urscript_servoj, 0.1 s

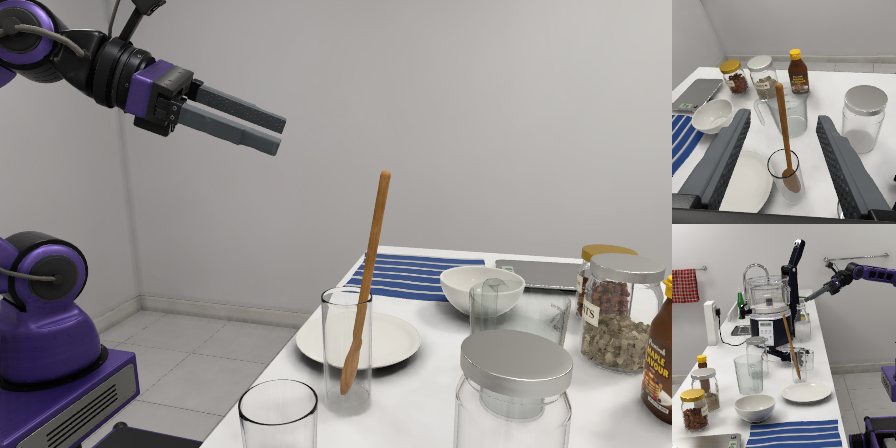R joints 22 -62 -46 125 -51 36 -152, -35 -417 353, 37 -85 -38, -92 -29 -26, 60. Torso joints 65. Camera -524 -638 378, 93 29 -23, 29 -96 -2
servoj([0.3833, -1.0786, -0.8107, 2.1757, -0.8985, 0.6287, -2.6602])
rq_move(64)
set_torso([0.065])

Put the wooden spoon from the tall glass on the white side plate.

servoj([0.3056, -0.9579, -0.8276, 2.0662, -0.8426, 0.7772, -2.6694])
